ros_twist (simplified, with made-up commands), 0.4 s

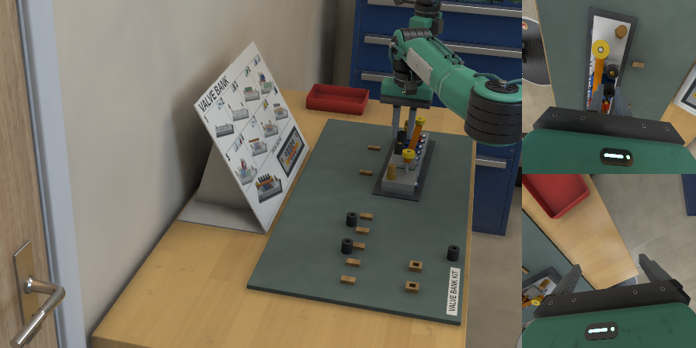R 704 -51 151, 0 0 -100, 0 -100 0, 110. L 564 344 110, 0 0 -100, 95 30 0, 21. Base. Camera -92 1880 837, 50 -74 -46, -82 -57 2

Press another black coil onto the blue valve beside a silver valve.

right_twist: {linear: {x: -0.001, y: 0.000, z: 0.001}, angular: {x: 0.00, y: 0.00, z: 0.00}}
right_gripper: {position: 0.110}
left_twist: {linear: {x: -0.002, y: -0.001, z: -0.045}, angular: {x: 0.00, y: 0.00, z: 0.00}}
left_gripper: {position: 0.000}
cmd_vel: {linear: {x: 0.000, y: 0.000}, angular: {z: 0.000}}
